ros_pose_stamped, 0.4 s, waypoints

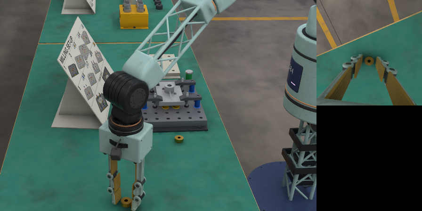R 856 646 18, 0 0 -100, 86 -50 0, 47. Camera 902 1644 904, -11 -86 -50, -99 11 3
pose: {position: {x: 0.8555, y: 0.6460, z: 0.0185}, orientation: {x: -0.867, y: -0.498, z: 0.000, w: 0.001}}
gripper: {position: 0.0475}

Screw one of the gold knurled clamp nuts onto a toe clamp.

pose: {position: {x: 0.8554, y: 0.6459, z: 0.0181}, orientation: {x: -0.865, y: -0.502, z: 0.000, w: 0.001}}
gripper: {position: 0.0000}
